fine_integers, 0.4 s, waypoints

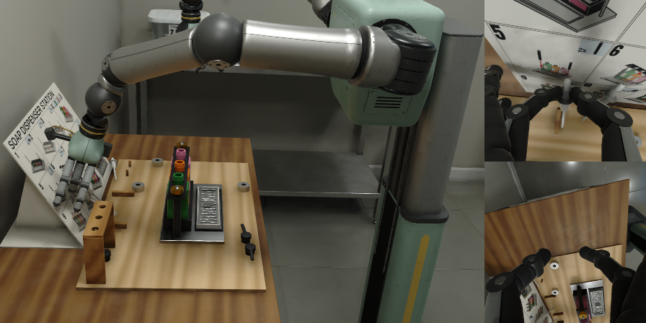R 494 -470 261, 0 0 -100, -99 14 0, 35, tips 0 -27 145, 23 101 130, 0 26 146, -23 102 129. L 750 83 127, 34 -2 -94, 5 -100 5, 5, tips 0 13 144, 23 -81 144, 0 -10 146, -23 -79 145. Base. Camera 455 1258 764, -8 -90 -43, -100 6 6
49414,-47020,26092,-20585,23730,27,3539,0,-2739,14502,2303,10126,13046,0,2570,14629,-2303,10233,12945,75001,8304,12655,30568,945,5423,538,0,1347,14410,2303,-8085,14411,0,-962,14568,-2303,-7871,14510,0,0,0

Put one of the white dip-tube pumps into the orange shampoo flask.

49383,-47019,26106,-20630,23688,14,3640,0,-2767,14511,2303,10258,12920,0,2633,14721,-2303,10244,12974,74516,8165,20609,30540,882,5348,0,0,185,13925,2303,-8025,14441,0,725,13710,-2303,-7820,14540,-23,-3,0
